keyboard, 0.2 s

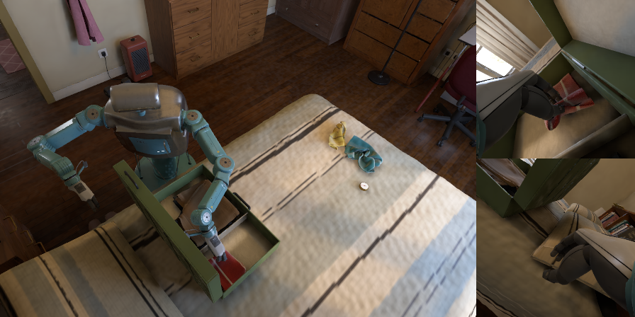R -579 1282 685, 10 99 -10, 70 -14 -70, 33, tips 15 22 125, 21 71 126, 4 71 126. L 5 1331 470, 7 99 -8, -69 10 72, 4, tips 15 -38 124, 21 -56 125, 4 -58 125. Base. Camera 1409, 6 79 61, 100 -7 0

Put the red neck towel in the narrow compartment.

L> a3 f3 w3 i1 j1 x4
